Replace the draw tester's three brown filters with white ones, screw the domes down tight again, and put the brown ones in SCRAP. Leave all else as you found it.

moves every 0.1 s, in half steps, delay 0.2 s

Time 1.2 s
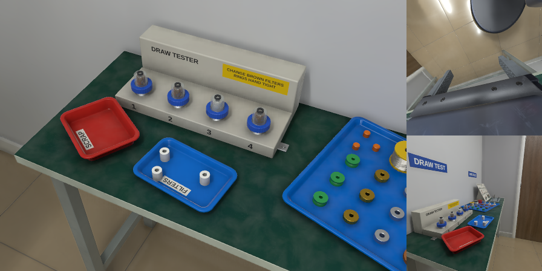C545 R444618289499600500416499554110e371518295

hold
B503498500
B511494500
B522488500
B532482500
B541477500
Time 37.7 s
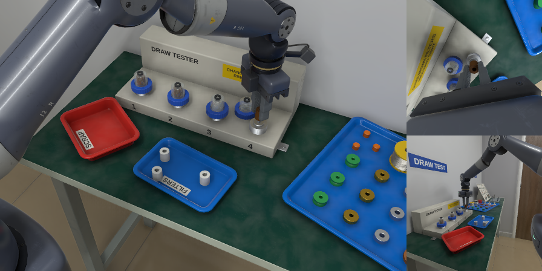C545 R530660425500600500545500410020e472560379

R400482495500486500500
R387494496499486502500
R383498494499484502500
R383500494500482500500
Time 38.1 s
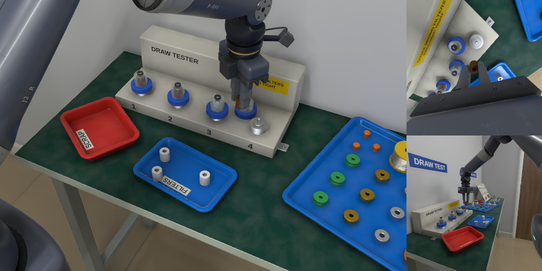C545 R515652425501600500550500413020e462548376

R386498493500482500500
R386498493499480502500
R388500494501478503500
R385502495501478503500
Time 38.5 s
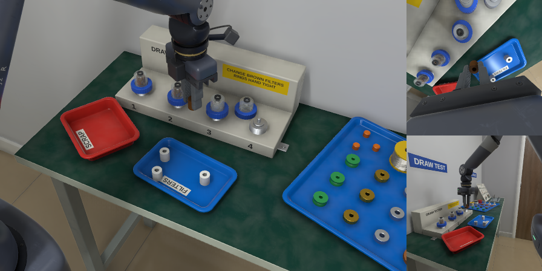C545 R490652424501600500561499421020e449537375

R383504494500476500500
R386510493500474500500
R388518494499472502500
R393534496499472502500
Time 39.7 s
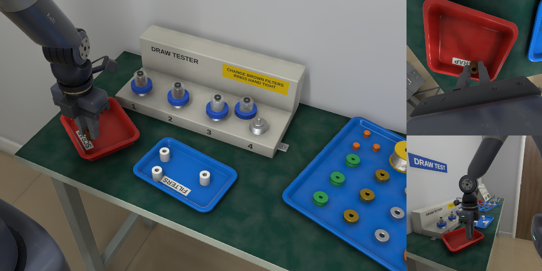C545 R436674421500600499589500454020e427538387

R503508499
hold
R501504498
hold
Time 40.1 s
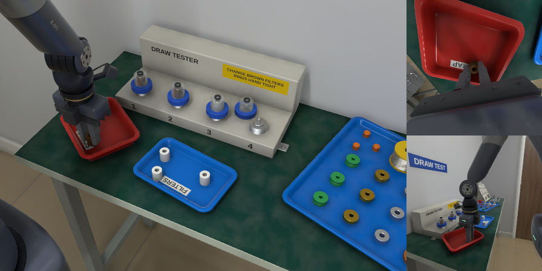C545 R436677421500600500589500454020e427540390

hold
R501500498
hold
hold
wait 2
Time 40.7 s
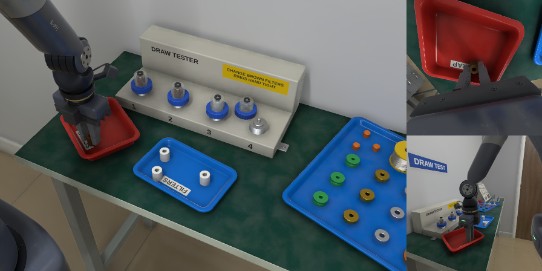C545 R436677421500600500589500454020e427540390

hold
hold
hold
R501498498500500500515
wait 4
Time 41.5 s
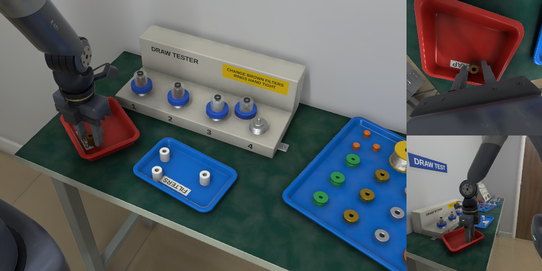C545 R436677421500600500589500454035e427540390

R501488498
R501472498500502500500
R510452496500504500500
R525440491500508500500
R555452482500518500500
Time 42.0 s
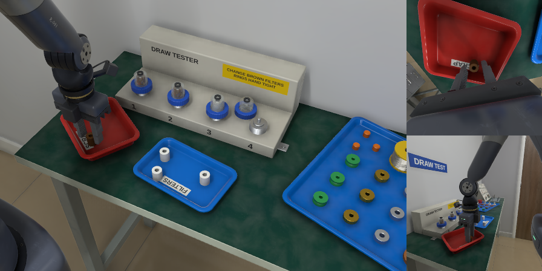C545 R436675421500600500589500454035e427538388

R588476472500526500500
R606492469500532500500
R609498468500532500500
R607502467500532500500
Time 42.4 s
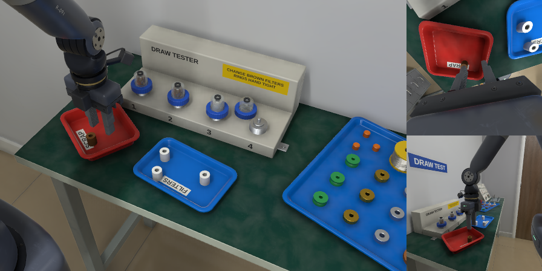C545 R447665418500600500582500443035e431533379

R602506469501530498500
R581514478501522498500
R552522485498514499500
R525518491
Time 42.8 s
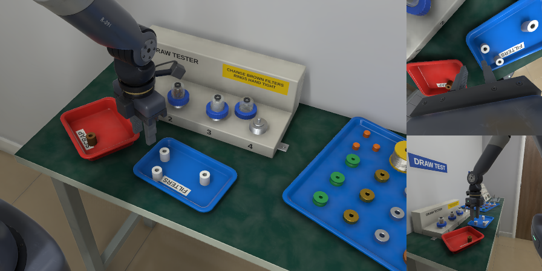C545 R470665412499600500566501425035e444535375

R508506497501502498500
R499500497
hold
hold
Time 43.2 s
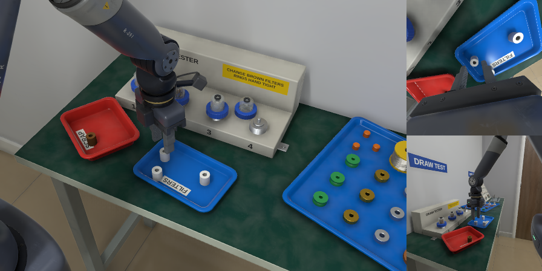C545 R477669410500600500561500421035e449538375

R501508498
R501518498
R501526498
R501528498
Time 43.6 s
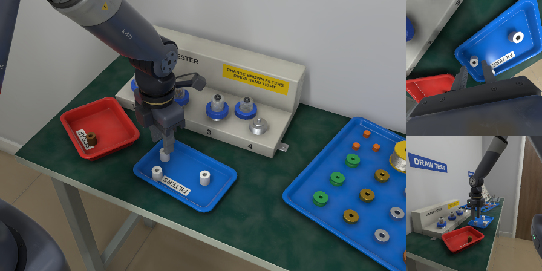C545 R477669409500600500561500421035e449538376

R501524498
R499516497
R500506500
hold
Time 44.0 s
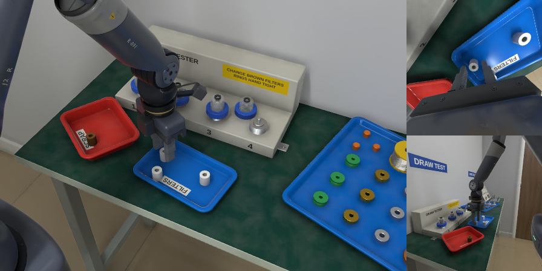C545 R477675409500600500561500421035e452542379

R499500497
hold
hold
hold
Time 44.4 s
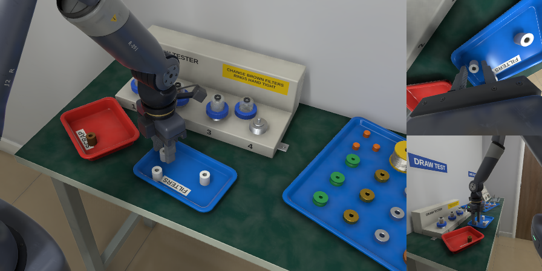C545 R477676409500600500561500421035e452542379

R500498500500500500482
hold
hold
R499500497
hold
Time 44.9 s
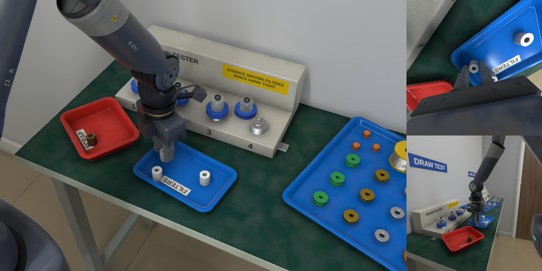C545 R477676409500600500561500421023e452542379

hold
R501494498500500500496
R501480498
R503462499
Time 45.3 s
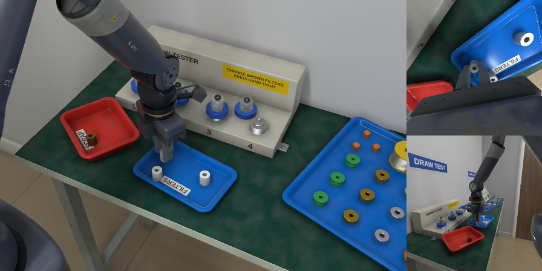C545 R477676409500600500561500421021e452542379

R506444500
R517432505500504500500
R541424511500508500500
R564428518500508500500
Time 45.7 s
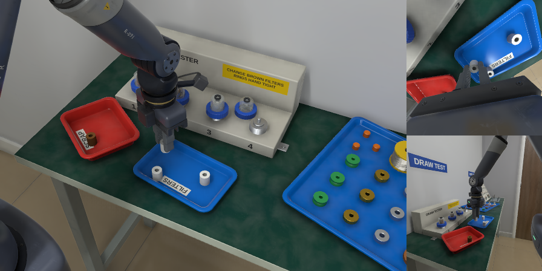C545 R478669409500600500561500421020e450538375

R581442523500510500500
R591462525500512500500
R598478526500512500500
R601488529500510500500
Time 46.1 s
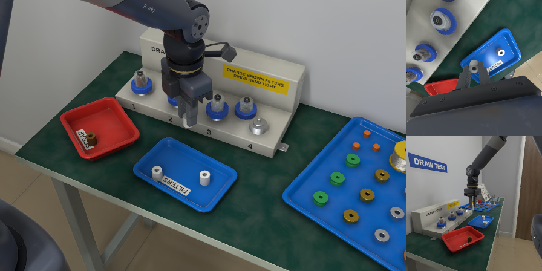C545 R493653414500600500555500416020e450535370

R601494529500510500500
R599500529501510498500
R595510527501508498500
R579522523501506498500
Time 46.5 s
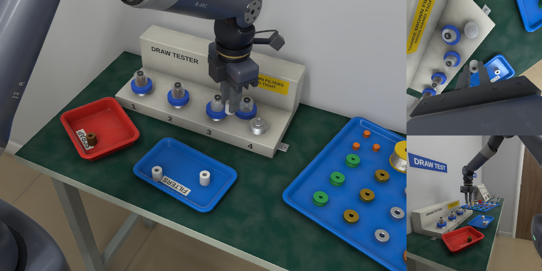C545 R515651421499600500548500412020e461544374

R547534513
R517532505501502498500
hold
R500502500
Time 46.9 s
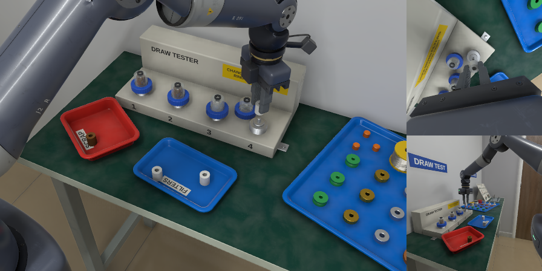C545 R529657425500600500545500411020e471557378

hold
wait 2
R498502499
R496508498
R496512498
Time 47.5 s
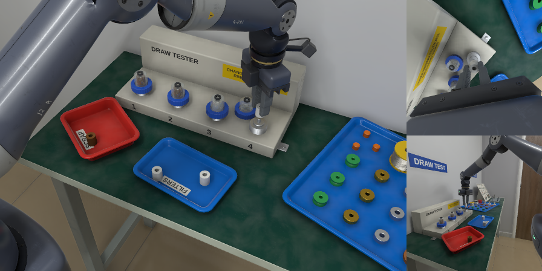C545 R530658425500600500544500410020e472559378

R498514499
R498514499
R498514499
R499514497
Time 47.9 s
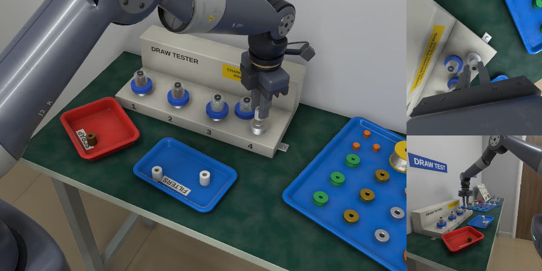C545 R529660425500600500544500410020e472560379

R499518497
R499518497
R499516497
hold
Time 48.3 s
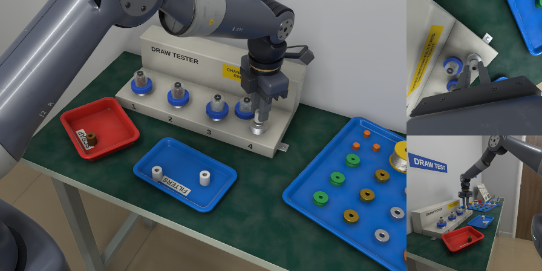C545 R530662425500600500544500410020e473561379

R497514497
hold
hold
R499514497
